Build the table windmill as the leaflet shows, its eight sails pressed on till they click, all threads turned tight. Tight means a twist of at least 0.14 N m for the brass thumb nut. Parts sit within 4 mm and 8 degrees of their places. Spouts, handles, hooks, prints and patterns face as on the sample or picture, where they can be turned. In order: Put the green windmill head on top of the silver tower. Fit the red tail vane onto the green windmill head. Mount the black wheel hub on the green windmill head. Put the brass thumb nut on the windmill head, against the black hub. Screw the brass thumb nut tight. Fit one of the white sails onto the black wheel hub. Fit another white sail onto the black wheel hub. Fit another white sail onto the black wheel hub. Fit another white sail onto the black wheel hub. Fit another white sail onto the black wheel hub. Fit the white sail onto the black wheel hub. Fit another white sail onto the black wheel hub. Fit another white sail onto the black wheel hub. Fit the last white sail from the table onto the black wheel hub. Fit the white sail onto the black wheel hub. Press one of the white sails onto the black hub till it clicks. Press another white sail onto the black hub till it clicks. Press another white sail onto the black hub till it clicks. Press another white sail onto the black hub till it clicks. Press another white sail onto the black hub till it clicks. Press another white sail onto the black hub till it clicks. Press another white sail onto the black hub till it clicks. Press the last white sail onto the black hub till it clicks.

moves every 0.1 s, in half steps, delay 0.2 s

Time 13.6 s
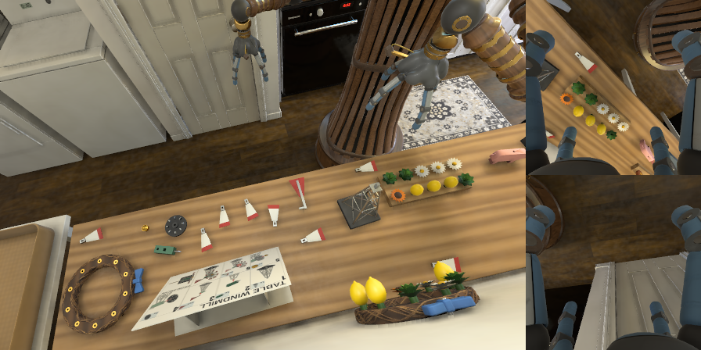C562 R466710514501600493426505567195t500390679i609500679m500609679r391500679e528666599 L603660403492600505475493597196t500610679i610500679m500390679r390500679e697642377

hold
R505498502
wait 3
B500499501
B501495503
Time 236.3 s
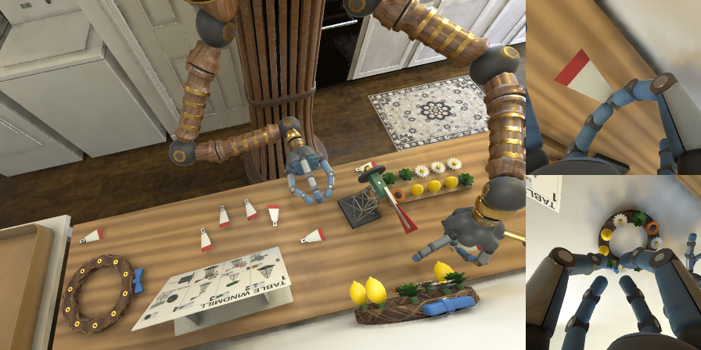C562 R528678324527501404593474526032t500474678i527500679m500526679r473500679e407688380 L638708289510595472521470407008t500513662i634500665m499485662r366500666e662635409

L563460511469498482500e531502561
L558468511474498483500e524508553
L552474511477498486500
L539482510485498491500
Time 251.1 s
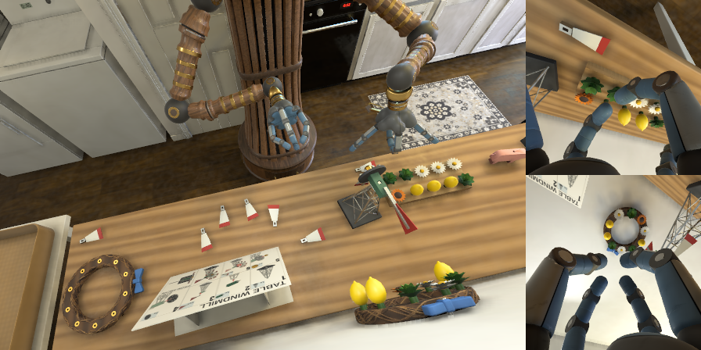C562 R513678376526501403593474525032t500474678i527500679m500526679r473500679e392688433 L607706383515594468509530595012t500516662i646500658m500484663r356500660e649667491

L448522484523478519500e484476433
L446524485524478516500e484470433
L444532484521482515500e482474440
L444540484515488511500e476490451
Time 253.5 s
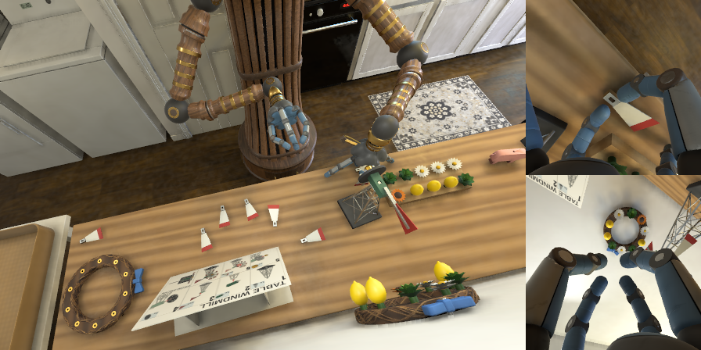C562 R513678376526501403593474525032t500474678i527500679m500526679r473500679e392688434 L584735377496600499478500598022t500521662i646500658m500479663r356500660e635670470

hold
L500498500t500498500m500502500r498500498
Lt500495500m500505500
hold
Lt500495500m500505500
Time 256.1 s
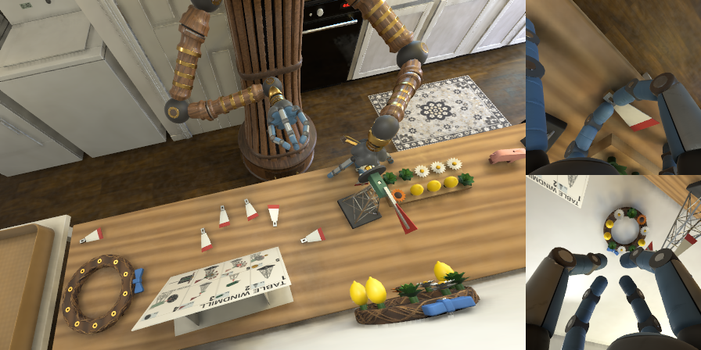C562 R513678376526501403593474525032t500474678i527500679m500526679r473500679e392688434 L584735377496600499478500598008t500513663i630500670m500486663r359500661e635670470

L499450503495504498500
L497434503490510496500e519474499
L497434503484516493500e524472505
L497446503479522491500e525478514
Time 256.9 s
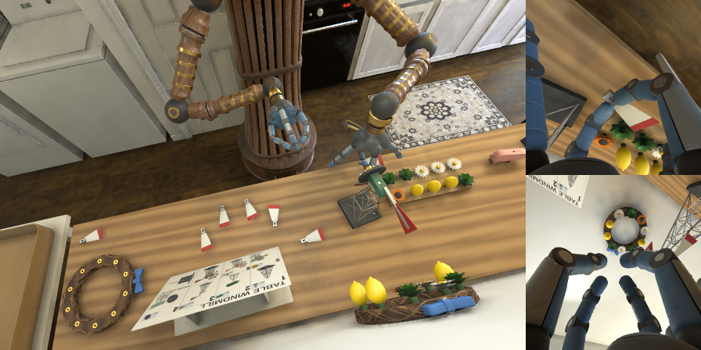C562 R513678376526501403593474525032t500474678i527500679m500526679r473500679e392688433 L584718376502598483495517598007t500513663i630500670m500486663r359500661e642664473

L507464512476522484500e525482531
L507464512478524483500
L502464506477524481500
L496462500477522479500
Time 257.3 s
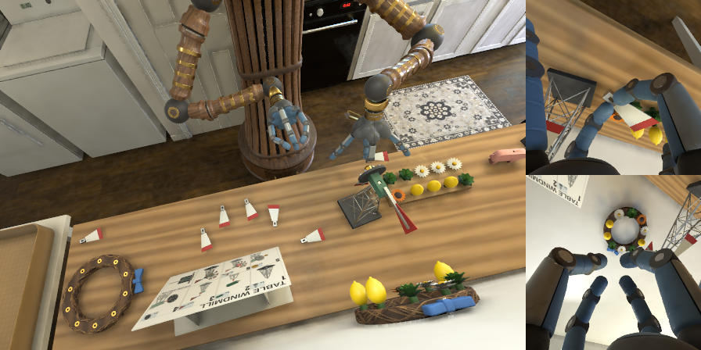C562 R513678376526501403593474525032t500474678i527500679m500526679r473500679e392688433 L585709377508593464516534593007t500513663i630500670m500486663r359500661e648660480

L490464496478520479500
L489464494479520476500
L485466491479520476500
L483468490479520476500
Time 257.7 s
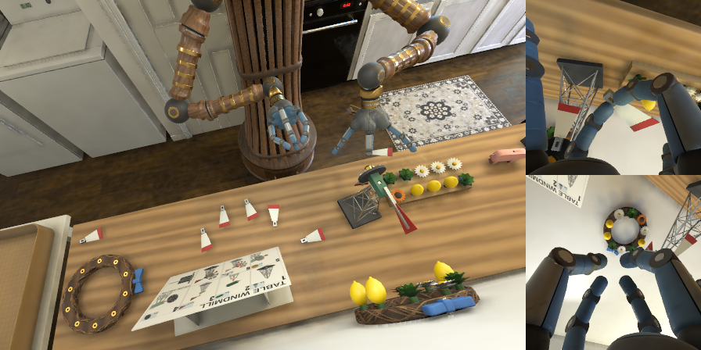C562 R513678376526501403593474525032t500474678i527500679m500526679r473500679e392688433 L585701377514584447538545581007t500513663i630500670m500486663r359500661e652655483

L481468490479518474500e503472481
L481470490481516473500
L480470489481516473500
L481470486480516471500
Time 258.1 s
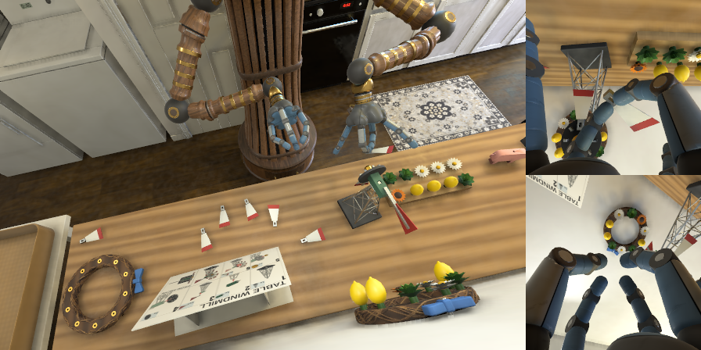C562 R513678376526501403593474525032t500474678i527500679m500526679r473500679e392688433 L582694374520571432558547567008t500513663i630500670m500486663r359500661e653649481

L481470486482514471500
L480472487482514471500
L479474485481512469500
L479474485481510469500
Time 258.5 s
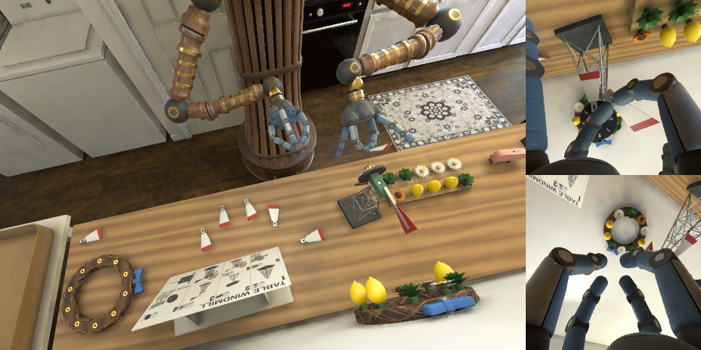C562 R513678376526501403593474525032t500474678i527500679m500526679r473500679e392688434 L579687370525556421575541552008t500513663i630500670m500486663r359500661e653644475

L481472484481510469500e485472457
L482474482483508468500e480470452
L482474482482506466500
L481474480482506466500
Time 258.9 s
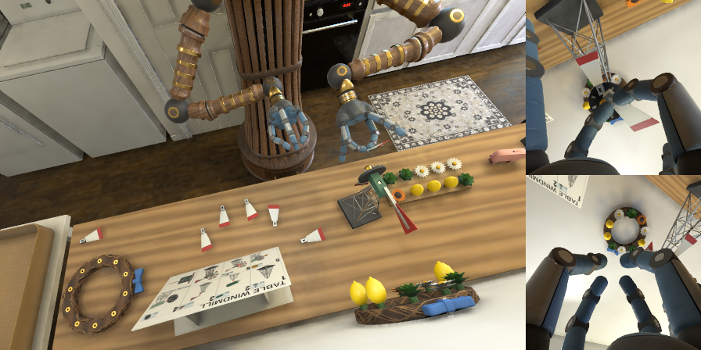C562 R513678376526501403593474525032t500474678i527500679m500526679r473500679e392688433 L575681366529537412587529540007t500513663i630500670m500486663r359500661e650639466

L484474476482504466500
L484474472483504468500
L489472461487502473500
L492472454489500479500e473476461
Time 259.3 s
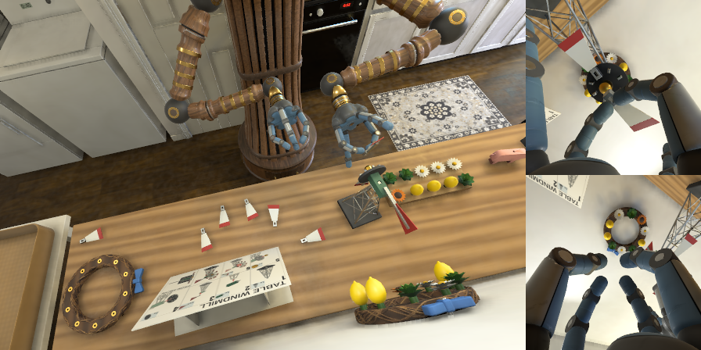C562 R513678376526501403593474525032t500474678i527500679m500526679r473500679e392688433 L571675361532517407594510534007t500513663i630500670m500486663r359500661e644634456

L499482460e481480473
L502490473498500496500
L504494488
hold
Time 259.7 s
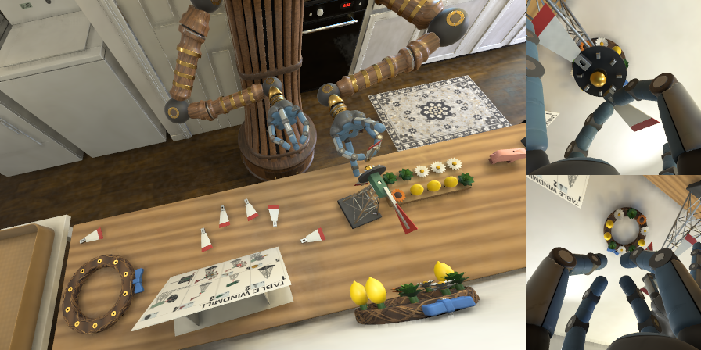C562 R513678376526501403593474525032t500474678i527500679m500526679r473500679e392688434 L570669351533505406595498533007t500513663i630500670m500486663r359500661e639629448

hold
hold
L500500496
L503500490498498501500
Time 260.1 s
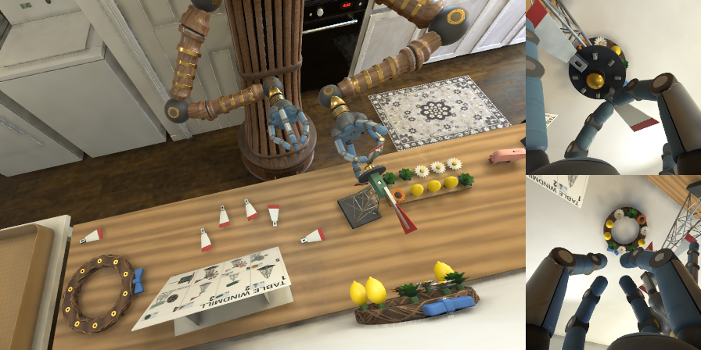C562 R513678376526501403593474525032t500474678i527500679m500526679r473500679e392688434 L570669349533505406595497532007t500513663i630500670m500486663r359500661e639628448

L504498488
L505498485
L504498488
L503498492
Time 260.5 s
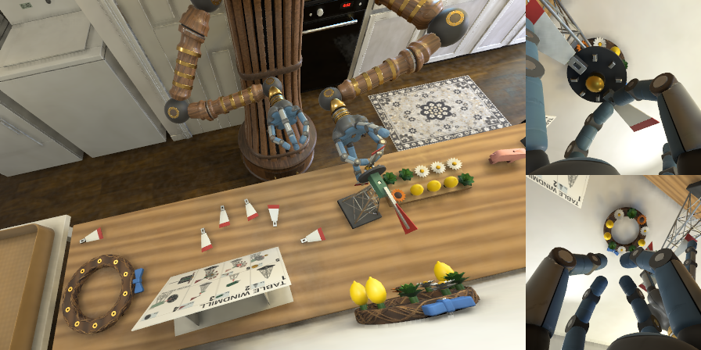C562 R513678376526501403593474525032t500474678i527500679m500526679r473500679e392688434 L571669347533504406594498533007t500513663i630500670m500486663r359500661e638629447

L501498497
hold
hold
Lt500496497i502500499m500506496r499500498
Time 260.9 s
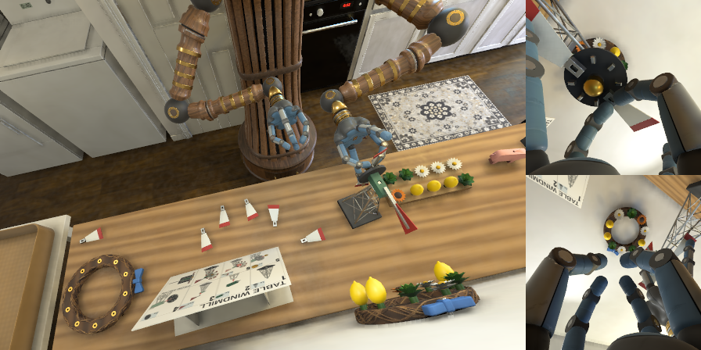C562 R513678376526501403593474525032t500474678i527500679m500526679r473500679e392688434 L572669345533504406594498533007t500513663i630500670m500486663r359500661e638629447

Lt500498499i501500499m500503498r499500499
Lt500501500i499500500m500499500r500500501
Li499500500r500500501
Lt500502500i499500501m500497500
Lt500502500i497500502m500498500
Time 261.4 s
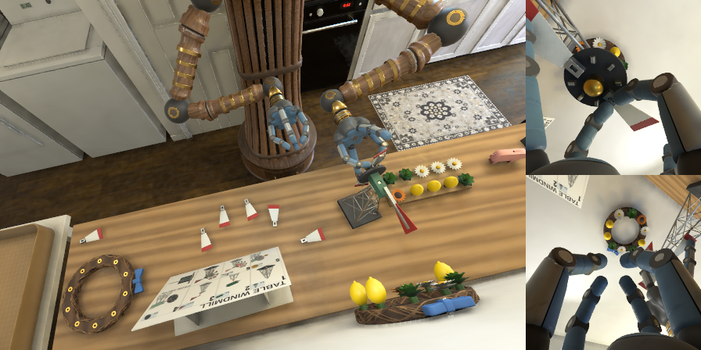C562 R513678376526501403593474525032t500474678i527500679m500526679r473500679e392688434 L572669345533504406594498533008t500513663i630500670m500486663r358500660e638629447

Lt500502500i507500495r498500499
L496498510i511500492r497500498
L492498523i513500490r497500498
L486500545i510500492r499500499e497504499
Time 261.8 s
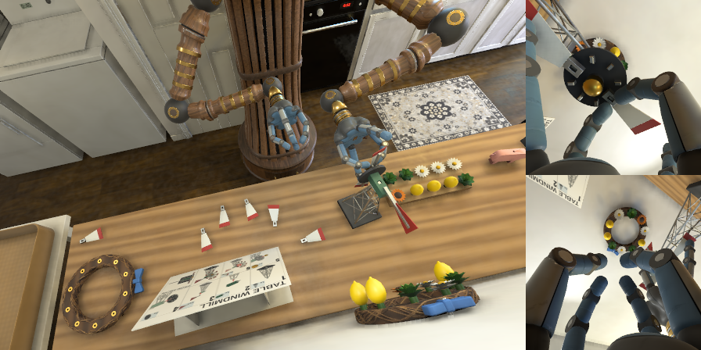C562 R513678376526501403593474525032t500474678i527500679m500526679r473500679e392688434 L572669345533504406594498533012t500516663i629500671m500484663r358500660e638629447

L479500565r498500498
L474498584i504500496r499500499
L475498599i502500498r499500499
L479498597e508562531
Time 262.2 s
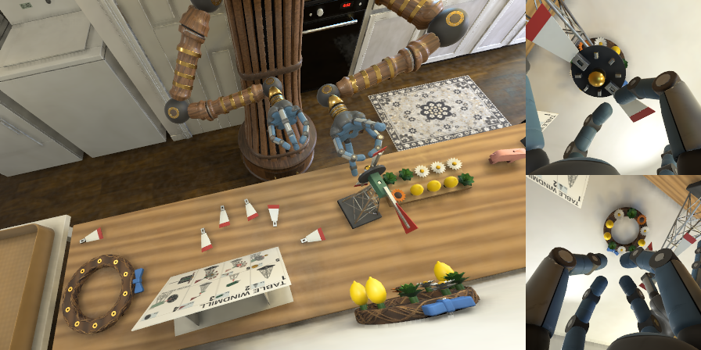C562 R513678376526501403593474525032t500474678i527500679m500526679r473500679e392688433 L569669354533504406594498533013t500516663i644500660m500484663r355500659e639629448

L483500585500498500500i505500496e511590547
L489500563e506576541
L492498540i503500497e502548527
L495498519e499526513
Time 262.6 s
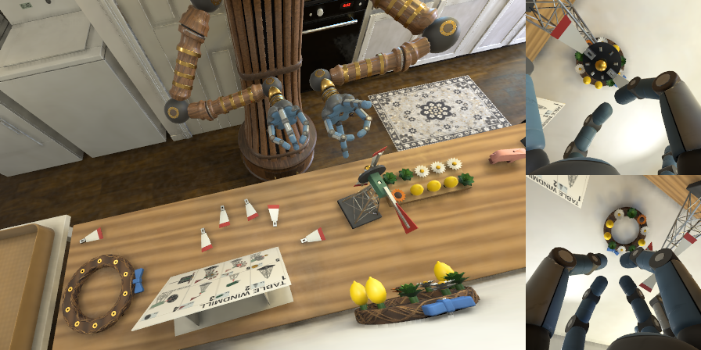C562 R513678376526501403593474525032t500474678i527500679m500526679r473500679e392688433 L564669374533505406594498533013t500516663i644500660m500484663r354500658e641641455

hold
hold
hold
hold
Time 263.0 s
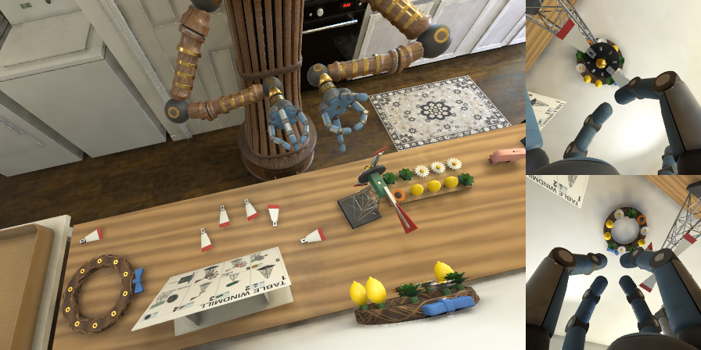C562 R513678376526501403593474525032t500474678i527500679m500526679r473500679e392688433 L563669379533505406594498533013t500516663i646500657m500484663r354500658e641648458

B504495500
B511485501
B520474501
B528464501
B533457501
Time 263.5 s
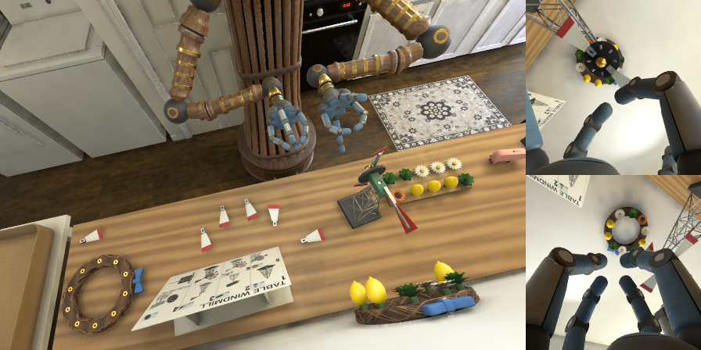C562 R512677375526501403593475525032t500474678i527500679m500526679r473500679e390688431 L562669377534504406594498534013t500516663i646500657m500484663r354500658e639648456

B535453502
B535455502
B531460502
B525468501
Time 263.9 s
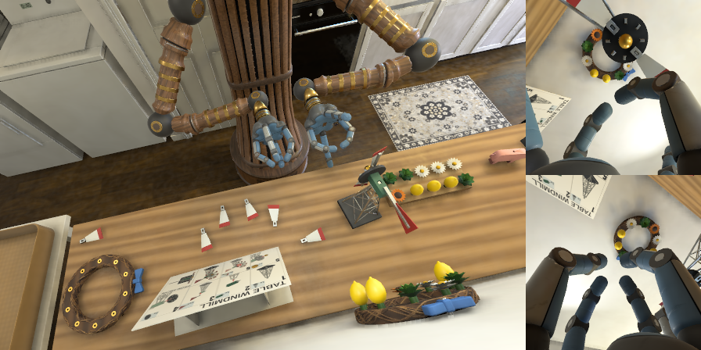C562 R497678356526502404593474525032t500474678i527500679m500526679r473500679e376688414 L547670359534505406594497534013t500516663i646500657m500484663r354500658e624648439

B517477501
B508489500
hold
hold
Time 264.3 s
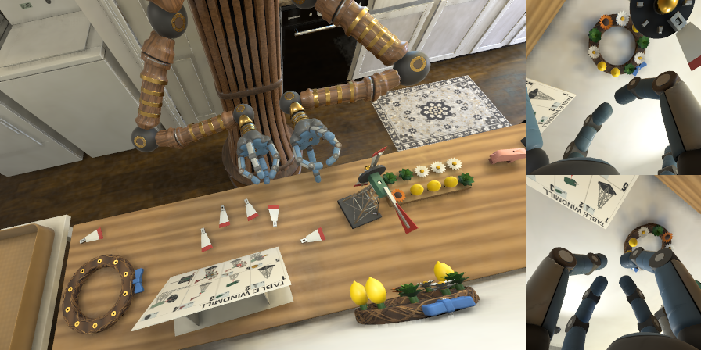C562 R485678342527501404593474526032t500474678i527500679m500526679r473500679e364688399 L535669345535505406594497535013t500516663i646500657m500484663r354500658e612648426

hold
hold
hold
hold
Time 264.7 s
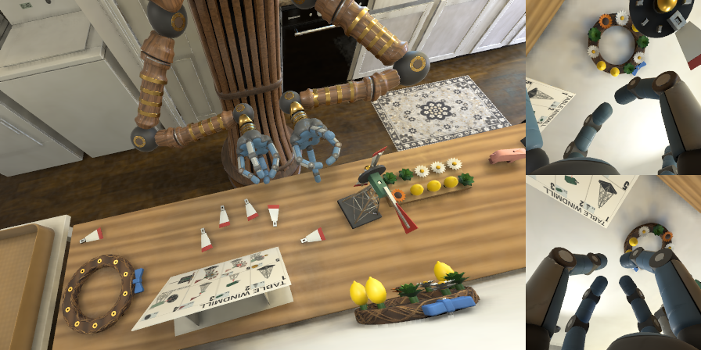C562 R486677343527501404593474526032t500474678i527500679m500526679r473500679e364688399 L536669346535504406594498535013t500516663i646500657m500484663r354500658e612648426

hold
hold
hold
R488502498
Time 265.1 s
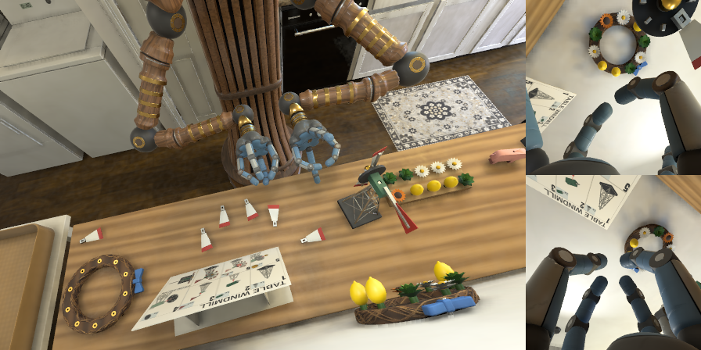C562 R485678342527501404593474526032t500474678i527500679m500526679r473500679e364688398 L535669345534505406594498534013t500516663i646500657m500484663r354500658e612648425

R473506492
R454510486504500498500
R441512483506500498500
R459508489
